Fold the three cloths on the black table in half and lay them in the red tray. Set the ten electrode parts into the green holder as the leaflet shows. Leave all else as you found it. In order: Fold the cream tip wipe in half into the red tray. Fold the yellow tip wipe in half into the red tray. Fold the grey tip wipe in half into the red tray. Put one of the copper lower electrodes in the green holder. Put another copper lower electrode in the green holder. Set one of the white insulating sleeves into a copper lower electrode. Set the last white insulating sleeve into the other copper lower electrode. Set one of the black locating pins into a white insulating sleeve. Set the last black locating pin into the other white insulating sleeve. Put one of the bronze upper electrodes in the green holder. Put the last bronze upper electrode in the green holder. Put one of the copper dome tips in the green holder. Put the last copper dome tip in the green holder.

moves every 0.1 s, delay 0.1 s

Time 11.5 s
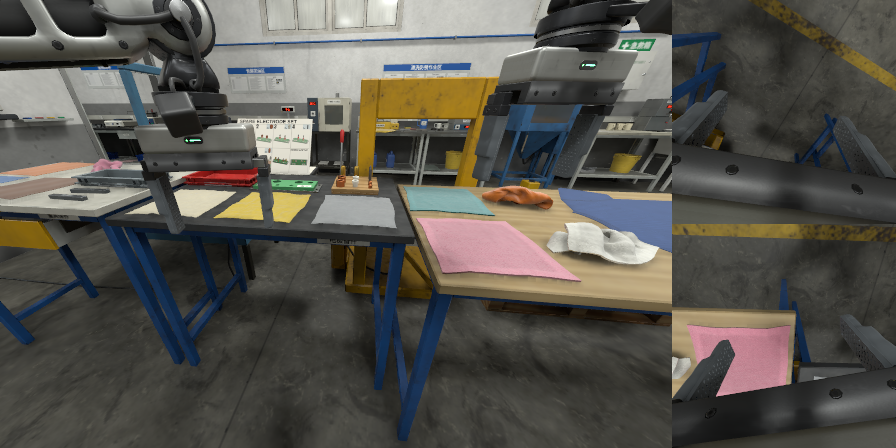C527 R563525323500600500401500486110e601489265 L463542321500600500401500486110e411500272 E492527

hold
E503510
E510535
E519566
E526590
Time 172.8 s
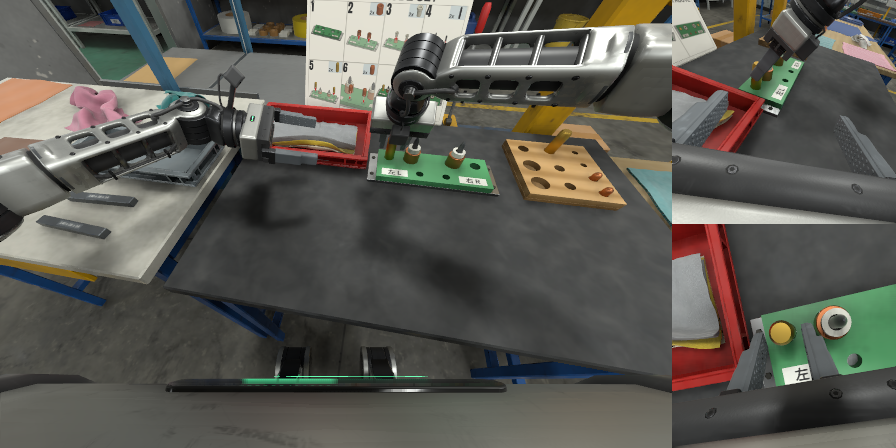C555 R535587362508588546599500483036e591526299 L492572347598521507507500400110e397553285 E500555

R500494500
R500488500
R500480500
R500476500
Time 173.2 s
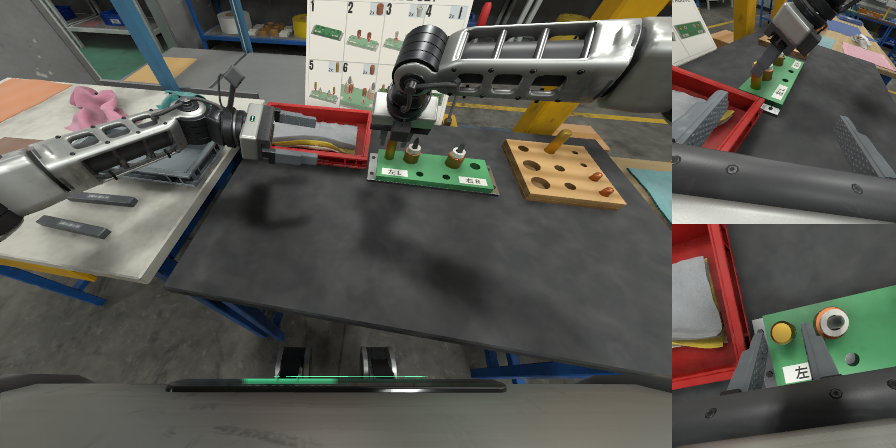C555 R535584362508588546599500483036e591525299 L492572347598521507507500400110e397553285 E500555

R500483500
hold
hold
hold
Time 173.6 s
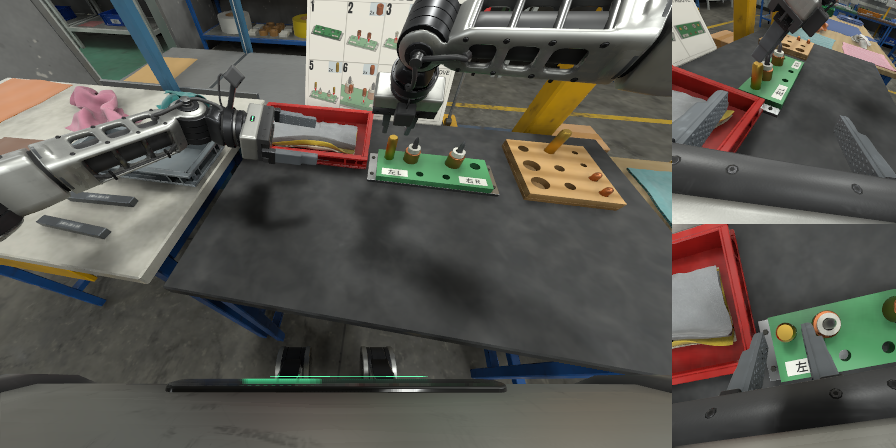C555 R535577362508588546599500483036e591522299 L492572347598521507507500400110e397553285 E500555

R518500501
R537499502e527498484
R545499502
R543498502
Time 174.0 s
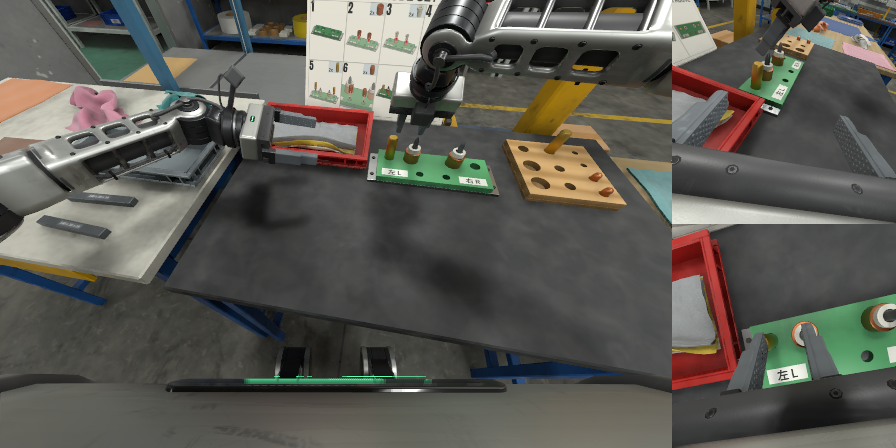C555 R545577362508588546599500483036e597522295 L492572347598521507507500400110e396553285 E500555

R542500503
R542500503
R541499502
R540499502
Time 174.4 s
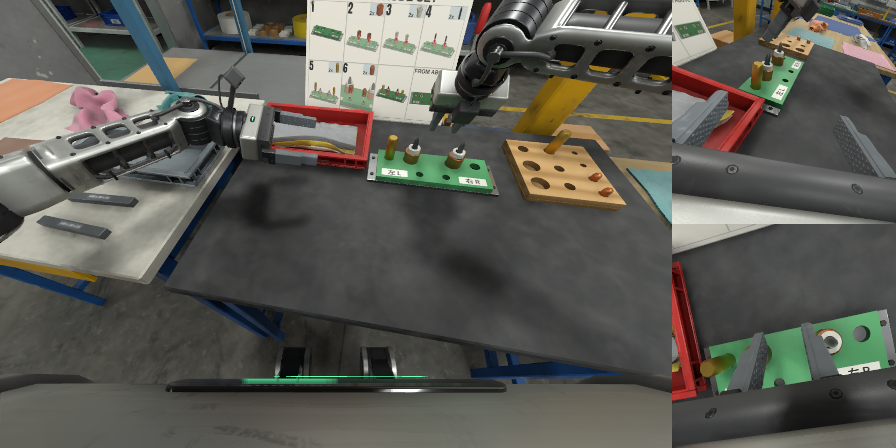C555 R563577363508588546599500483036e608523287 L492572347598521507507500400110e397553285 E500555

R540500502
R540500503e514501484
R540499503e512499485
R539499502
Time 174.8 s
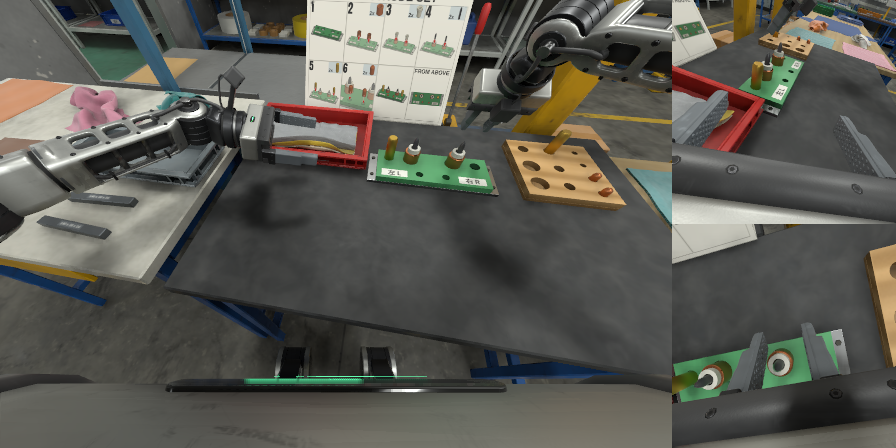C555 R581576365508588546599500483036e615525280 L492573347598521507507500400110e397553285 E500555

R539500502
R539500502
R539500502
R538500502
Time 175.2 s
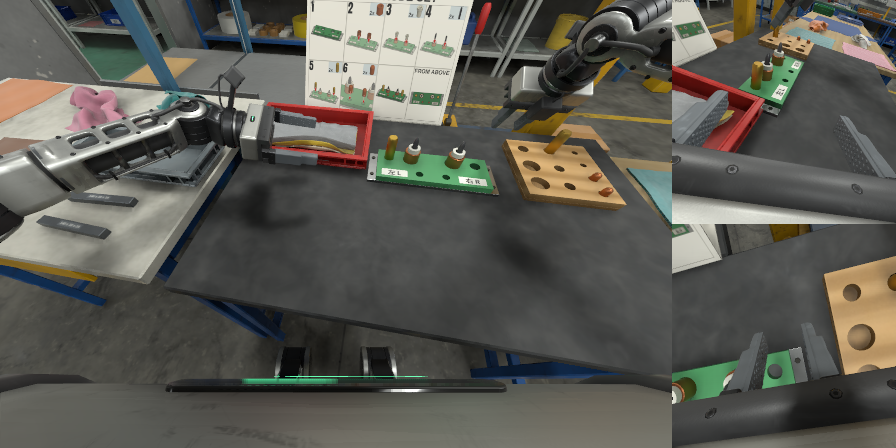C555 R600576366508588546599500483036e621526272 L492572347598521507507500400110e397553285 E500555

R538500502
R537499502
R537499502
R537501502
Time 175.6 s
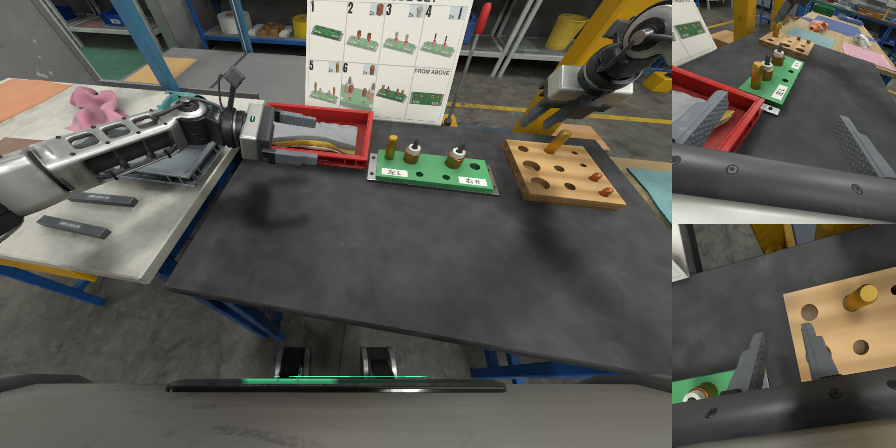C555 R614576366508588546599500483036e622527270 L492572347598521507507500400110e397553285 E500555

R537502502
R536503502
R535505502
R532506502
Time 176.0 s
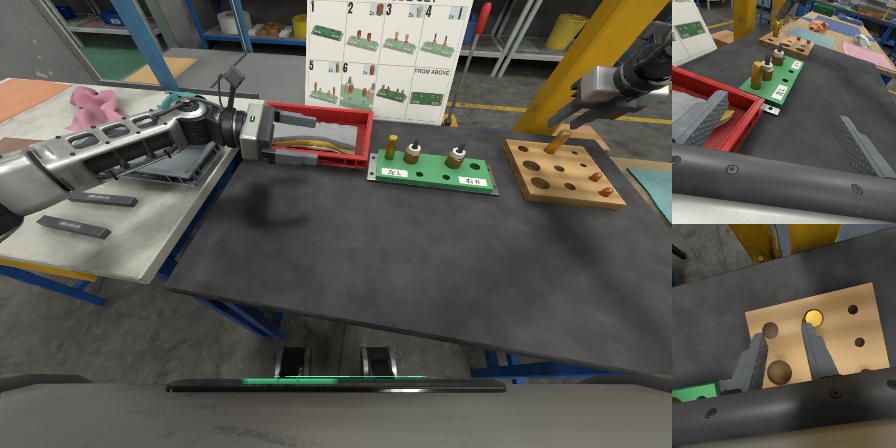C555 R631577367508588546599500483036e622529270 L492572347598521507507500400110e397553285 E500555

R519503501
R506501501
hold
hold
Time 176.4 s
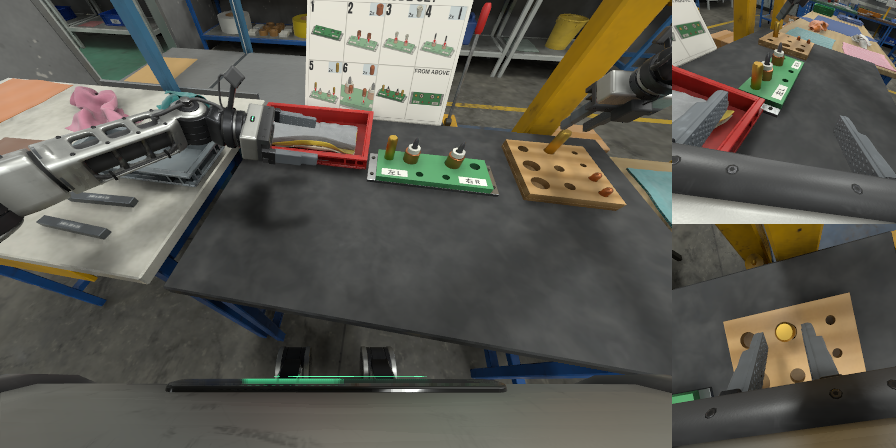C555 R638578368508588546599500483036e622530271 L492572347598521507507500400110e397553285 E500555

R500507500
R500513500e500501500
R500515500e500502501
R500512500e499501501
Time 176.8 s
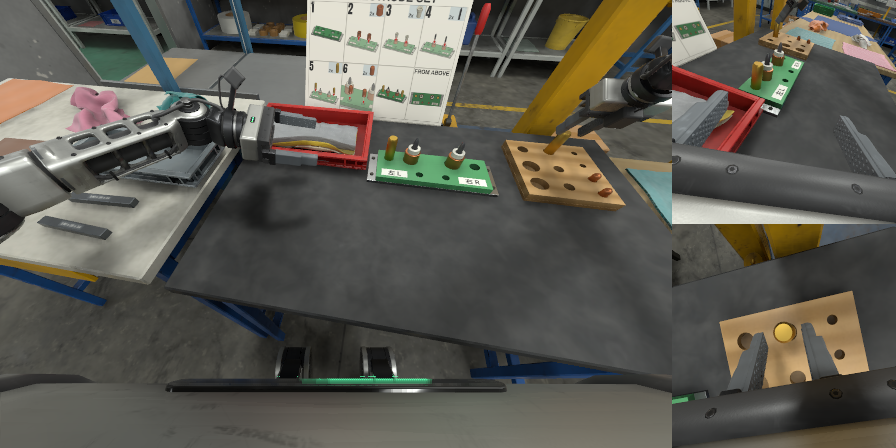C555 R638583368508588546599500483036e621531271 L492573347598521507507500400110e397553285 E500555

R500510500e500503501
R500507501
R500506500
R500504500
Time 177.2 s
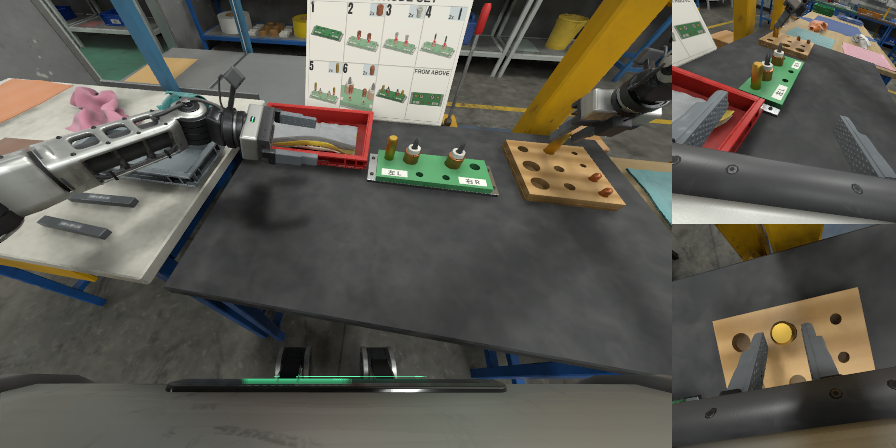C555 R638586368508588546599500483036e621532272 L492573347598521507507500400110e397553285 E500555

hold
hold
hold
R500500500500500500490
hold
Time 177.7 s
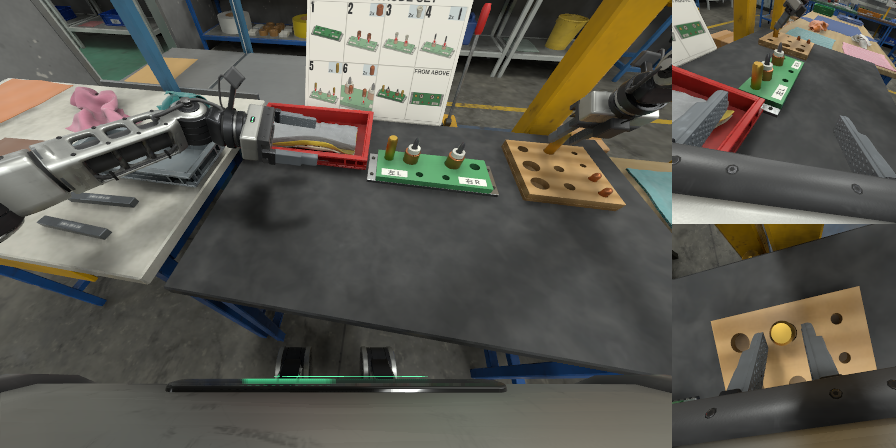C555 R638587368508588546599500483036e621532272 L492573347598521507507500400110e397553285 E500555

hold
hold
R500500500500500500488
hold
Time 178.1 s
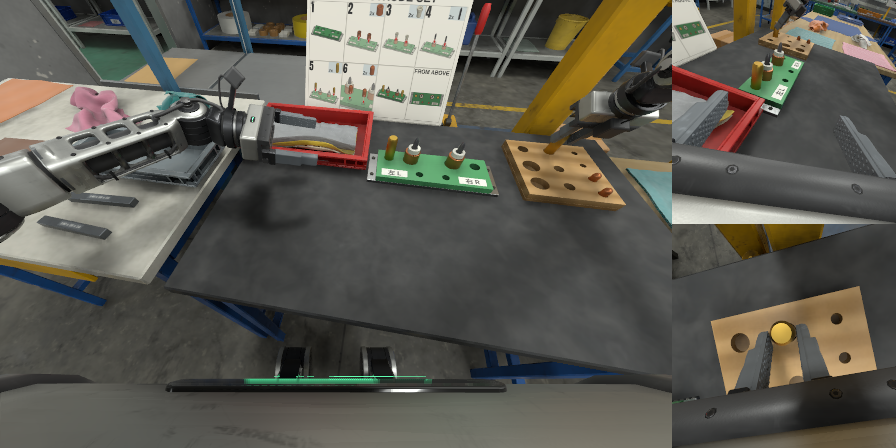C555 R638587368508588546599500483022e621532272 L492573347598521507507500400110e397553285 E500555

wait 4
R500496500
R500491500
R500487500
R498486499
